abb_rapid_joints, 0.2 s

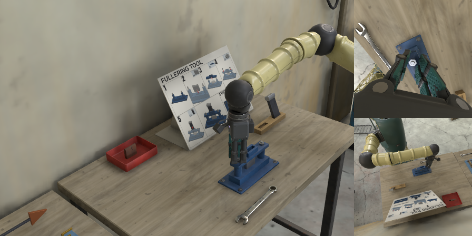R joints 112 12 81 92 -68 -85 -136, 685 169 113, 0 0 -100, 55 -83 0, 24. Torso joints 457. Base. Camera 223 1330 988, 44 -74 -50, -87 -48 -5
MoveAbsJ [112.3,11.8,80.5,92.4,-68.3,-84.6,-135.7], vmax, fine, tool0;
g_MoveTo 24.2;
Set_torso [456.5];
Set_base [0.0,0.0,0.0];

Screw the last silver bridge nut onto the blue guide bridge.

MoveAbsJ [113.2,11.6,79.3,92.3,-67.4,-83.6,-124.1], vmax, fine, tool0;
g_MoveTo 7.4;
Set_base [0.0,0.1,0.0];
